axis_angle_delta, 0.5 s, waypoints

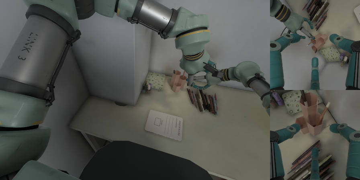R 725 -144 102, 33 69 -64, 64 -67 -39, 72, tips 0 -44 147, 38 22 146, -38 22 146. L 557 -98 263, 47 -33 -82, -84 10 -53, 71, tips 0 43 146, 38 -22 147, -38 -22 147. Head 17 46. Camera 104 23 579, 66 21 -72, 30 -96 0

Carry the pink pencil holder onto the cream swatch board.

right position: 0.8 1.3 -1.3; gripper: 7.2; thumb: 0.0 0.0 0.0; index: 0.0 0.0 0.0; middle: 0.0 0.0 0.0
left position: 15.6 5.1 -12.6; rotation: 0.84 -0.35 0.41 20.4; gripper: 7.2; thumb: 0.0 0.0 0.0; index: 0.0 0.0 0.0; middle: 0.0 0.0 0.0
